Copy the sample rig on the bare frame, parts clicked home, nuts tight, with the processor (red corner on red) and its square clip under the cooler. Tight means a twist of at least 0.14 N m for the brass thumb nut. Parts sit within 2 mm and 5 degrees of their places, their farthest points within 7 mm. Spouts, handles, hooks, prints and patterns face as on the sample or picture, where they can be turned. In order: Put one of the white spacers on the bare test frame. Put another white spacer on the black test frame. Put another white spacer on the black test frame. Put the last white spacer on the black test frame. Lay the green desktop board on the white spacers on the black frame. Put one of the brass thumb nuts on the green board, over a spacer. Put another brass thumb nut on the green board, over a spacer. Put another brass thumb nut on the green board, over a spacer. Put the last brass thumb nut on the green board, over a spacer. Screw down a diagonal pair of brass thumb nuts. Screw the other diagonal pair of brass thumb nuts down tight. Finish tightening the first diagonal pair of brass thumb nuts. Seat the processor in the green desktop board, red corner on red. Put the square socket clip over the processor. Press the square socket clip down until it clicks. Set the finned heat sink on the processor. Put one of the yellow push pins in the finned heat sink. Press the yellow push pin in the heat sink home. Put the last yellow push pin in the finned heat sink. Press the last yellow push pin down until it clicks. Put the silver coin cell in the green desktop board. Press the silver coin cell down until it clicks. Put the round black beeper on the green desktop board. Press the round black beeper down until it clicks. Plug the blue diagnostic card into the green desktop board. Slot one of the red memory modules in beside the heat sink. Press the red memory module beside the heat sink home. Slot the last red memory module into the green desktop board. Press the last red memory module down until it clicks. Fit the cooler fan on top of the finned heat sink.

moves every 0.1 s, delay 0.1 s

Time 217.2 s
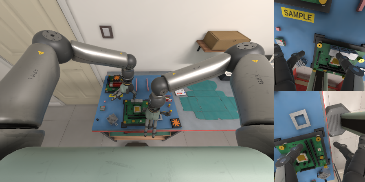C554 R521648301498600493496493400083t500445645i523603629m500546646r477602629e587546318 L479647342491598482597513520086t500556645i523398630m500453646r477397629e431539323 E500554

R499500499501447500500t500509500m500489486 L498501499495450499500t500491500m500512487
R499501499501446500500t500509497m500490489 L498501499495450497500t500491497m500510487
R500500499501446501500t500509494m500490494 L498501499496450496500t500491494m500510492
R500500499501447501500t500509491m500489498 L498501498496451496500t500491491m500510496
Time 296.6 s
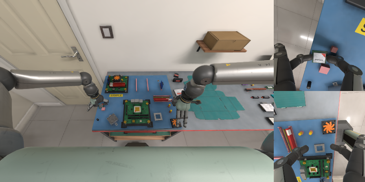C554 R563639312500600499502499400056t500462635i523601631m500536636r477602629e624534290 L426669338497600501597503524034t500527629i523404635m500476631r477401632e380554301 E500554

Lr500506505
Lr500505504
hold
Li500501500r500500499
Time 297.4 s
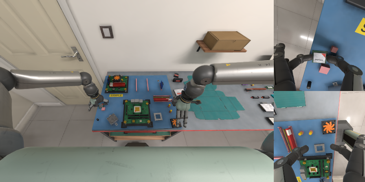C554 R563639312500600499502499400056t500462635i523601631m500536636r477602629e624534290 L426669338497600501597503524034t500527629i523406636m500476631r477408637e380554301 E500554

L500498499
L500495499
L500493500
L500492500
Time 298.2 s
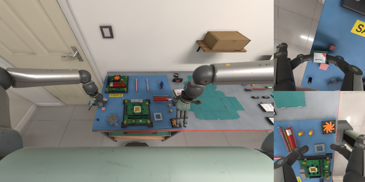C554 R563639312500600499502499400056t500462635i523601631m500536636r477602629e624534290 L426666338497600501597503524034t500527629i523410639m500476631r477411639e380552300 E500554

L500499499
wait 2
R499497499501499500500 L500493499
R498495499501499499500 L500487499
R498498500 L501482499
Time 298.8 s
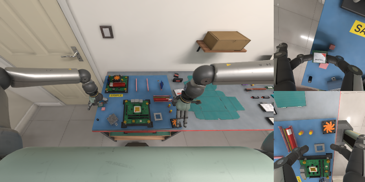C554 R562638312500600500503500400056t500462635i523601631m500536636r477602629e624534290 L426664338497600501597503524034t500527629i523410639m500476631r477411639e379551300 E500554

R498502500500499499500 L503480499500499500500
R499502499 L509481499500494500500
L516486496500487500500
L525491495500476500500
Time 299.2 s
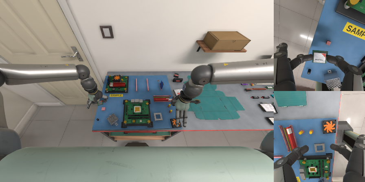C554 R562639312502600500504500400056t500462635i523601631m500536636r477602629e623534292 L428656338497600500595503530034t500527629i523410639m500476631r477411639e379548299 E500554

Re498500501 L532495494500464500500e519503517
L535498494500459501500
L537499494500456501500
L539500493500455500500
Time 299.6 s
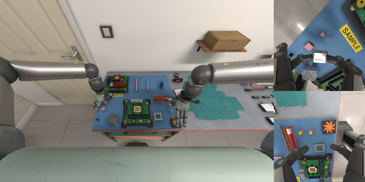C554 R562638312502600500504500400056t500462635i523601631m500536636r477602629e622533292 L442654336497600499567503575034t500527629i523410639m500476631r477411639e385548305 E500554

L538500493500455500500
L537499492500455500500e524509515
L537499493500456499500e527500516
L538499493500455499500e528501515
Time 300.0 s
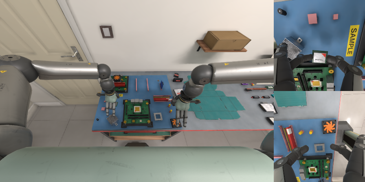C554 R562638312502600500504500400056t500462635i523601631m500536636r477602629e622533292 L459654333499600497506503600034t500527629i523410639m500476631r477411639e395553312 E500554

L538499494501454500500e527506513
L537500493501455500500e530503513
L537499492500455500500e530501512
L537499493500455500500e529504510
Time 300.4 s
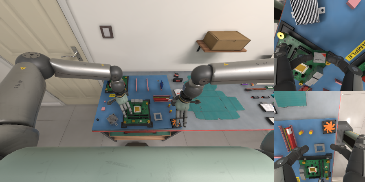C554 R562639312502600500504500400056t500462635i523601631m500536636r477602629e622534292 L475655330501600498442503582034t500527629i523410639m500476631r477411639e407554318 E500554

L536500493500456500500e530502509
L536499493501456500500e531500508
L534499493501459500500e530507506
L532501493501466499500e529503505
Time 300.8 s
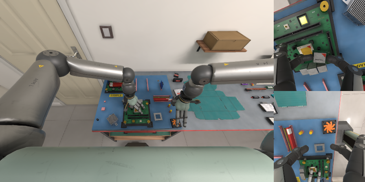C554 R562639312502600500504500400056t500462635i523601631m500536636r477602629e622533292 L491655327503600499404503529034t500527629i523410639m500476631r477411639e421555322 E500554

L524503495501476499500e526498504
L513505497500487500500
L505507498500495500500
hold
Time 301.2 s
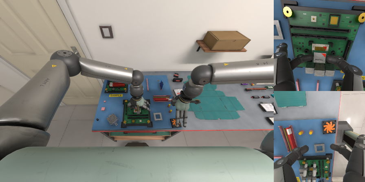C554 R562639312501600500504500400056t500462635i523601631m500536636r477602629e622533292 L500657325503600500400503499034t500527629i523410639m500476631r477411639e431555323 E500554

hold
hold
hold
hold
L499500499500500499500
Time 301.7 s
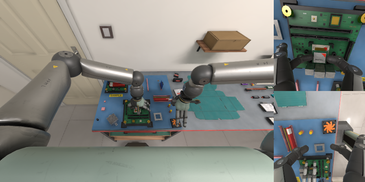C554 R562639312502600500504500400056t500462635i523601631m500536636r477602629e622533292 L500658325503600500400503499034t500527629i523410639m500476631r477411639e431556323 E500554

L498501498499500497500
L498503497499500497500
L498504498499500498500
L499506498
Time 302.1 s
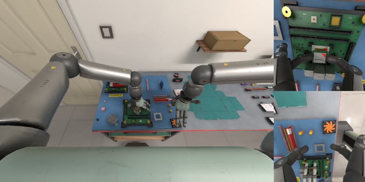C554 R562639312502600500504500400056t500462635i523601631m500536636r477602629e622533292 L500659325506600499400506499034t500527629i523410639m500476631r477411639e429557323 E500554

L499508499500500499500
L499507499
L498505499
L499503499
